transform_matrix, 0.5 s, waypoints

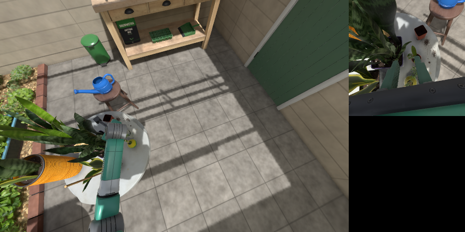R 407 393 865, 20 60 -77, 96 -29 3, 33. Camera 256 3 1528, 36 2 -93, 5 -100 0
matrix: 0.210 0.956 0.205 0.407 0.743 -0.292 0.603 0.393 0.636 0.025 -0.771 0.865; gripper: 0.033

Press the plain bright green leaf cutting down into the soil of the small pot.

matrix: 0.312 0.911 0.271 0.405 0.701 -0.413 0.581 0.381 0.641 0.008 -0.767 0.863; gripper: 0.044
